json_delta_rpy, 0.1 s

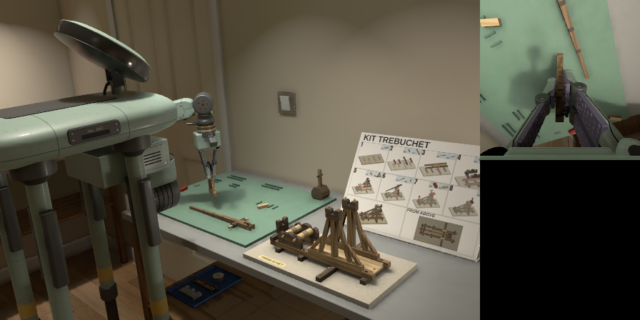R 536 123 962, 0 1 -100, -91 41 0, 9. Base. Camera -460 -1110 1454, 65 71 -28, 71 -69 -8

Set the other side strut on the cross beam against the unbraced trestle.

{"arm": {"position": {"x": -16.1, "y": -23.4, "z": 0.2}, "rotation": {"roll": 0.2, "pitch": 0.0, "yaw": -2.6}, "grip": 0.00}}
